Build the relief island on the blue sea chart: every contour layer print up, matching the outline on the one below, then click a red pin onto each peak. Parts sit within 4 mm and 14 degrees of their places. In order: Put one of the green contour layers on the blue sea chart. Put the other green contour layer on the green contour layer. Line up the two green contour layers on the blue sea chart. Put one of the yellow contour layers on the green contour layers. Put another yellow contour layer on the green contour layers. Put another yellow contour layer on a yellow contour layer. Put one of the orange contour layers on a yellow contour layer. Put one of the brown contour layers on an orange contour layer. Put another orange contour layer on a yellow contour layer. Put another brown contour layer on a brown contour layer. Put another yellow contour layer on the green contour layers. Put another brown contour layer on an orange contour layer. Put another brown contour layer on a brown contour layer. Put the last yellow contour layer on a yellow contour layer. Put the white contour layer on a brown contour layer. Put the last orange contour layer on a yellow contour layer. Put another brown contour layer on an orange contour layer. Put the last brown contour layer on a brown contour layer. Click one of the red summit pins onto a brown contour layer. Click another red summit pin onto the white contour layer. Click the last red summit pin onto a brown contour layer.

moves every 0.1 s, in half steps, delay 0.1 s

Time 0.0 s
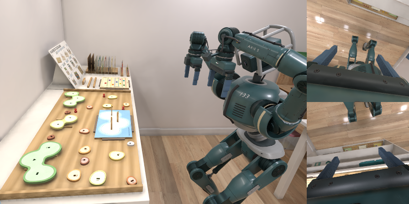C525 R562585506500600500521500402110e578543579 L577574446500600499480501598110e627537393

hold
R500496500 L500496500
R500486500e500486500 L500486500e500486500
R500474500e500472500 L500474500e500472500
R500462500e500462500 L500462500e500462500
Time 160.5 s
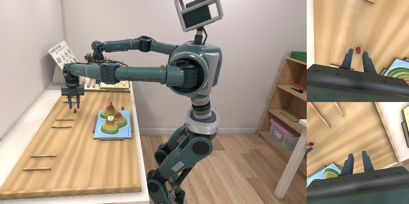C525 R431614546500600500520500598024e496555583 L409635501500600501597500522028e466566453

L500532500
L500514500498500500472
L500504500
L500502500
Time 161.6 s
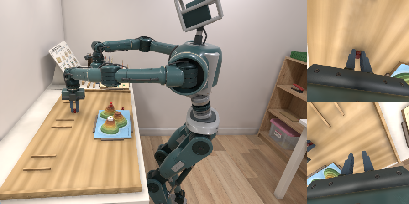C525 R431614546500600500520500598024e496555583 L409641501500600500597500522014e467569455

L549466463e502460414
L571468450e510464396
L589466438e523464381
L596464430e531466385
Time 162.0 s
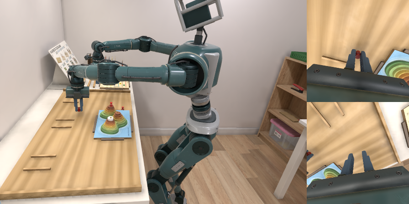C525 R431614546500600500520500598024e496555583 L419635494499600500597501522014e467562438

L600462430e542466391
L600462430
L600460430
L598462428500500498500
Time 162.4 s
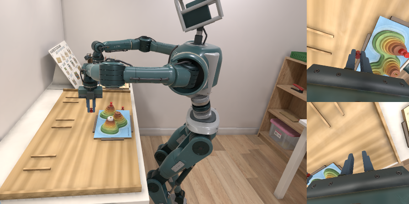C525 R431614546500600500520500598024e496555583 L440626479499600500597501522014e476555414

L593466434
L583472442
L563488455
L543504469
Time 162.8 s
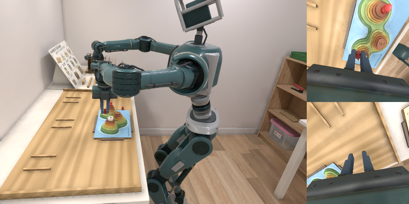C525 R431614546500600500520500598024e496555583 L460619465499600501597501522014e490554396

L522508484
L508502494
hold
hold
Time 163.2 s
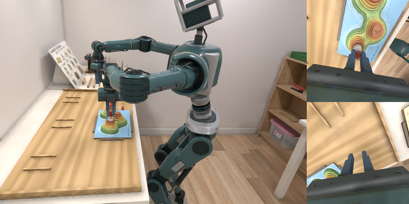C525 R431614546500600500520500598024e496555583 L466620461500600500597500522014e495555391

L498508500
L498516500e498494502
L500518500e498496502
L500518502
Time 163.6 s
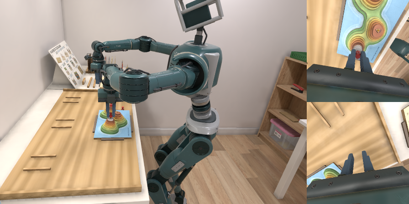C525 R431614546500600500520500598024e496555583 L466621460500600500597500522014e495555392

L500520502
L500520502
hold
hold
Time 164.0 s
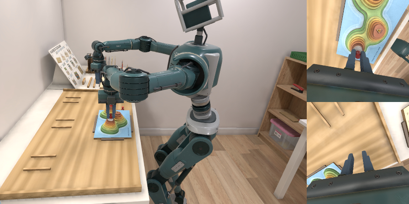C525 R431613546500600500520500598024e496555583 L466622460499600500597501522014e495555392

hold
L498508502
L498502502502500498510
hold
hold
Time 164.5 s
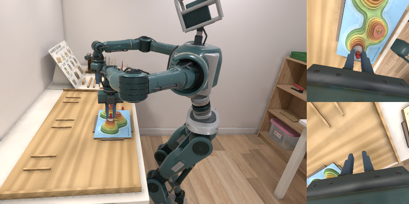C525 R431614546500600500520500598024e496555583 L465622461500600500597500522023e495555392

hold
L502496500
L500480500
L500462506500500500504
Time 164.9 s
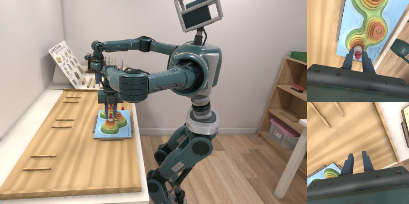C525 R431614546500600500520500598024e496555583 L466622461500600500597499522024e495555392

L505462534500502500500
L509474566500504500500
L510496594498504500500
L512514612500504500500e424486592
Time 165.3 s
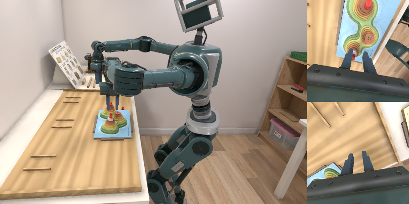C525 R431614546500600500520500598024e496555583 L467615470500600500598500521028e490552396

L513524620500506500500e426488604
L513526620500506500500
L515536616500504500500
L512544610502504500500
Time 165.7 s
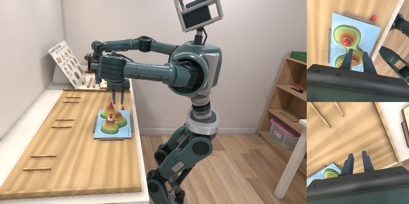C525 R431614546500600500520500598024e496555583 L470620495501600499599500517028e474550418

L512550598502504500500
L510552584502504502500e480524590
L505548560
L503538538502502500500
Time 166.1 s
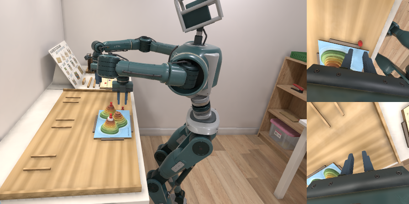C525 R431614546500600500520500598024e496555583 L473631515500600500599500514028e467555441

L500522518
hold
hold
hold
L500520500
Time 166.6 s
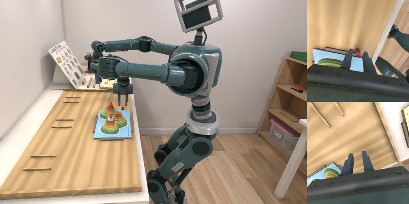C525 R431614546500600500520500598024e496555583 L473635519501600500599499513028e466558446

L500538500
L500534500
L498518500500500502472
hold
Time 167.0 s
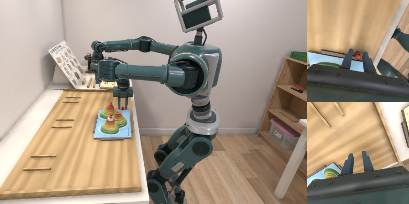C525 R431614546500600500520500598024e496555583 L473640519501600500599499513028e466562447

L500500500500500500500
hold
L500500500
hold
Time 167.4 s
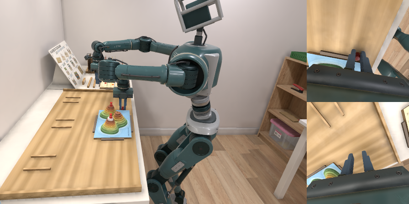C525 R431614546500600500520500598024e496555583 L473641519500600500599500514014e466562447

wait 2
L500482500
L500464496
L497452474
L497450446
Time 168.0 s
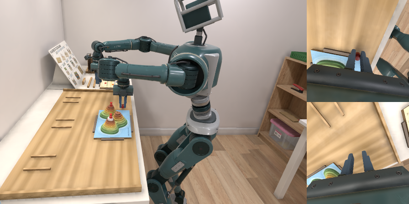C525 R431614546500600500520500598024e496555583 L473636518500600501599500513014e466560446

L496450424e516462418
L496454410
L496454404
L496456402
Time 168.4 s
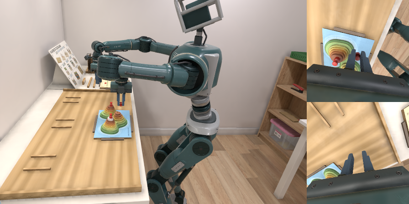C525 R431614546500600500520500598024e496556583 L472625501500600501599500513014e470553430

L496464408
L496478418e544492421
L497500442
L499520468
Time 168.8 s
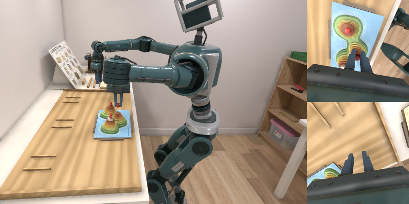C525 R431613546500600500520500598024e496555583 L471619482500600501599500514014e479551410

L500520488
hold
hold
L500500500
L500502500
